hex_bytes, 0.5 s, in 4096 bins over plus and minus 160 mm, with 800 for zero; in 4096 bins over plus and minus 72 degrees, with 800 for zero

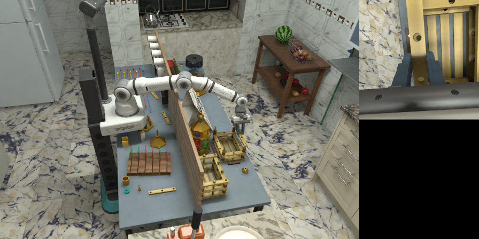R 399 1223 1333, 5 95 -30, -98 0 -19, 21. Base. Camera 1369, 0 64 77, 100 0 0

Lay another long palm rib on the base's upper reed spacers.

7A9809909800800800E66800800800
